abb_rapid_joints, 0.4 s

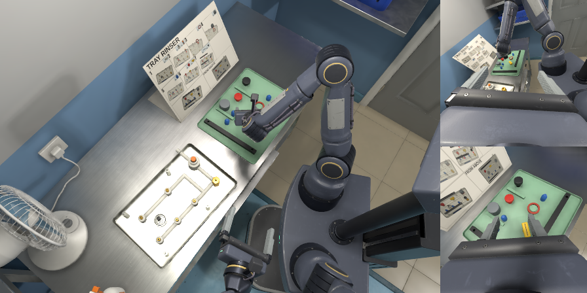R joints 17 21 17 128 -89 68 -41, 390 -380 126, 18 -70 -69, -97 -25 0, 61. L joints -16 -4 -19 111 48 85 52, 321 99 376, -9 -94 -33, -92 21 -34, 110. Torso joints 580. Camera 390 261 1217, 6 -39 -92, -98 -20 2
T_ROB_R: MoveAbsJ [16.7,20.5,17.1,127.5,-89.5,68.0,-41.0], vmax, fine, tool0;
T_ROB_R: g_MoveTo 61.5;
T_ROB_L: MoveAbsJ [-15.9,-4.2,-18.5,111.4,48.2,85.4,52.0], vmax, fine, tool0;
T_ROB_L: g_MoveTo 110.0;
Set_torso [580.3];

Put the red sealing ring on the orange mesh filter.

T_ROB_R: MoveAbsJ [24.4,20.0,10.5,128.8,-93.3,63.5,-36.6], vmax, fine, tool0;
